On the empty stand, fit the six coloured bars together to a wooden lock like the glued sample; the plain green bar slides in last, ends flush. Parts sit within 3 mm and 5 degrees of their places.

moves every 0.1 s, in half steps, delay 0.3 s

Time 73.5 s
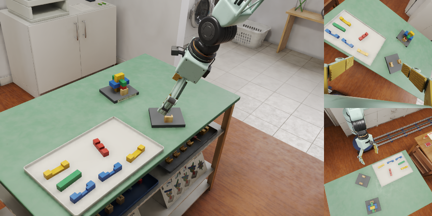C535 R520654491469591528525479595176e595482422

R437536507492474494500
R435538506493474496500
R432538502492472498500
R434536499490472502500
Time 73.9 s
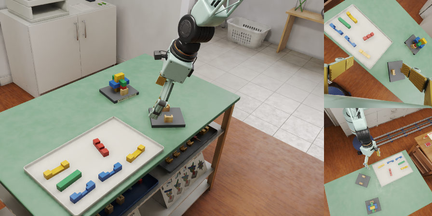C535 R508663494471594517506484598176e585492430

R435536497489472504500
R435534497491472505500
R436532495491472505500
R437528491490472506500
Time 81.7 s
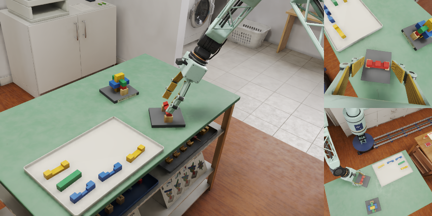C535 R528697547457590494486500599109e598531484

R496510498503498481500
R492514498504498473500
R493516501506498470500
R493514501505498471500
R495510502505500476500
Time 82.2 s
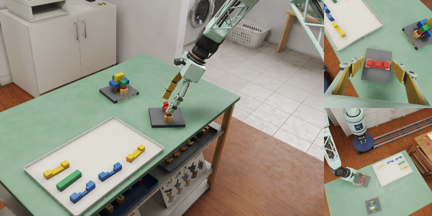C535 R527698547465593494485501599109e593531482

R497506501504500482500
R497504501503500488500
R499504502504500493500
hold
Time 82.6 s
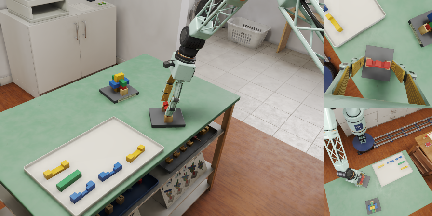C535 R526701547481598496485501599109e585534479

hold
hold
hold
R500496500
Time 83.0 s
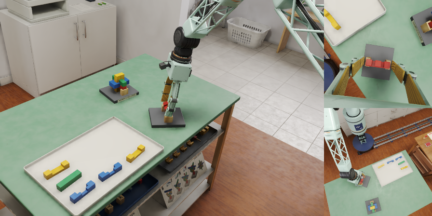C535 R526701547486599498484500599109e584534478

R500496500500500500477
hold
R499500502
hold
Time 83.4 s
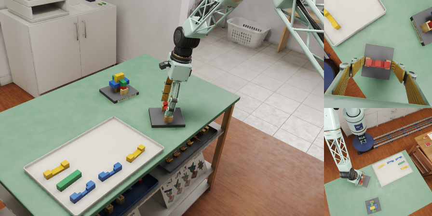C535 R526701547486599498484500599109e584534478

hold
hold
R500498500
R500492500499500502500
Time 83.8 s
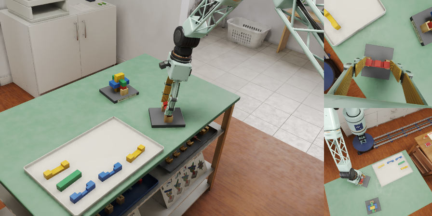C535 R526701547486599498484500599095e584534478

R503486499498500508500
R504486500497500516500
R506492501495502524500
R506496501494502530500
R508498502495500533500
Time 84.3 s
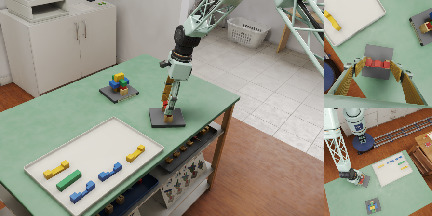C535 R526699547482598498484500599095e586532478

R508496502495500533500
R508498502494502530500
R506498501494502526500
R505500503495500520500
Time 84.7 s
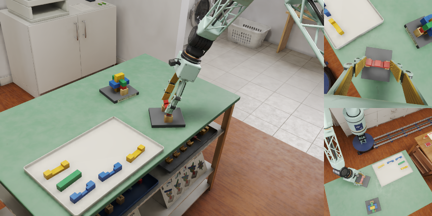C535 R528698547464593495485499599095e596531483

R504500502497500514500
R502500501498500508500
R500498500
hold
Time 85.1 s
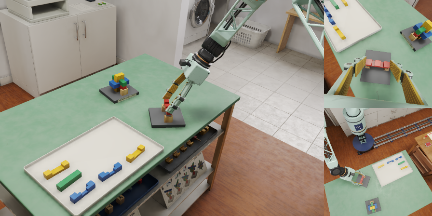C535 R529698548450586493486500599095e602533487

hold
hold
hold
R501504498
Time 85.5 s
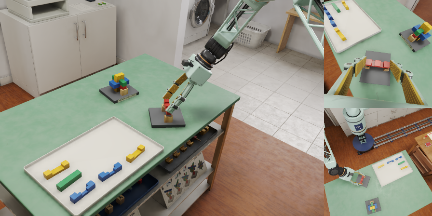C535 R529698548447585492486500599095e603533488

R501510498501500503500
R501512498
R502512501
R502510501
R500512500
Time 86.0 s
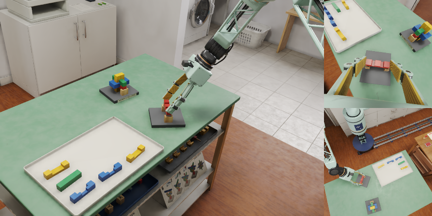C535 R529699547447584493486500599095e603534488

R500510500
R500510500
hold
hold
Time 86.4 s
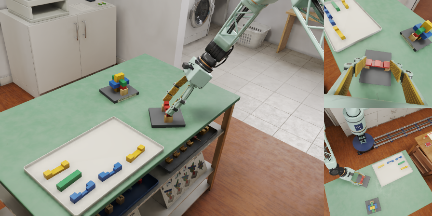C535 R529701547446584493486500599095e603535489

R500500500
hold
hold
hold
R500500500500500500512
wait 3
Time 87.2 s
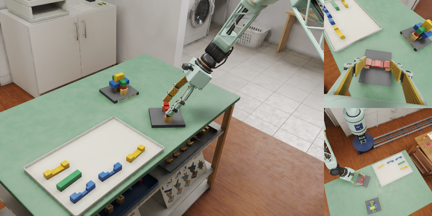C535 R529702547446584493486500599095e602536489

hold
hold
R500490500
R498468499
R486452487500498500500
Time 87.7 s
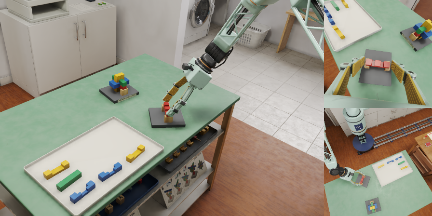C535 R529702547446584493486500599107e602536489

R457456461499494502500
R430472439496490503460
R416486430495486506460
R417490428495482511460
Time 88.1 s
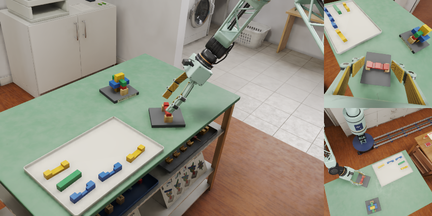C535 R525694544446584492485500599107e601530485

R417494428494480513460
R415496427492480512462
R417498428492480512500
R417500428494480513500
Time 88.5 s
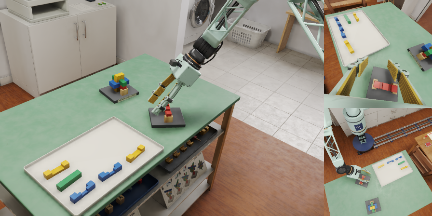C535 R508691529443581483473501596065e592530480

R417502428494480513500
R417504428494480513500
R417504428493480514500
R417506428491482513500
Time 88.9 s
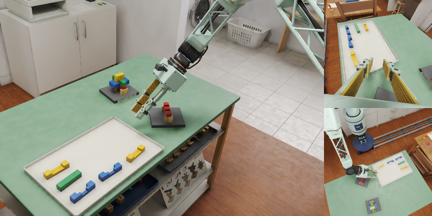C535 R490691513441576472460503592042e581534476

R416506430492482512500
R418508426494482513500
R418510426493482514500
R419510429493482514500
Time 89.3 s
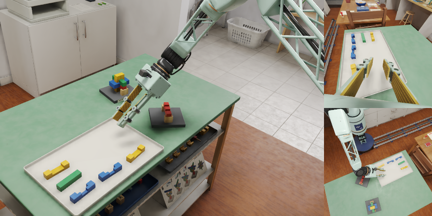C535 R473692498441570460447504585042e569541473

R417514428494482513500
R417514428494482513500
R419520429494482513500
R424524433494484513500
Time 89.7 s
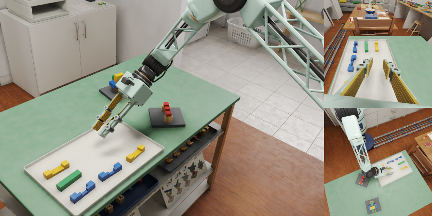C535 R455694483443564449436503576042e557551469

R432526440495490511500
R445530453496496509500
R466532470
R483530485
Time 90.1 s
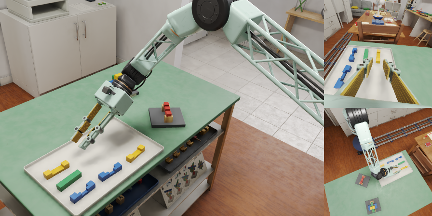C535 R439699468446559440427501568042e546563464

R494516495
hold
R500500500500500500500
hold
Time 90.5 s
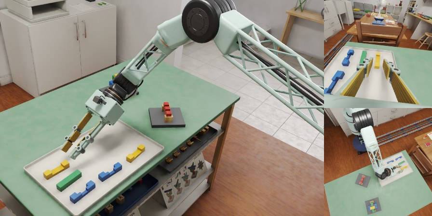C535 R435704464445557439426500567042e542569463

R499500502
R498506499
R491518491
R487528485
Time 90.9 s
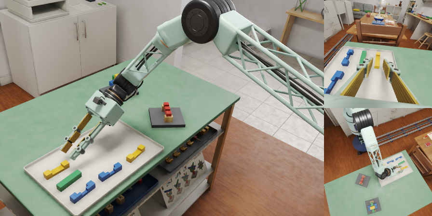C535 R434704464445557439426501567042e542569463

R489536486502500501500
R495536493
R499532497
R500522500
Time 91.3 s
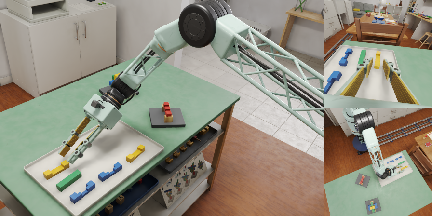C535 R432709462445558439426500567042e539573462

R500510500
R500504500
R500500500500500500500
hold
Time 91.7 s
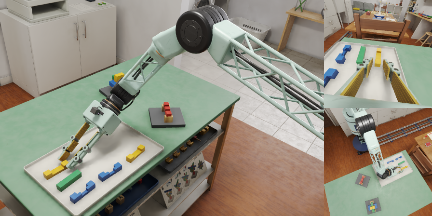C535 R432714461445557439426500567042e538577463

hold
hold
R500500500500500500472
hold
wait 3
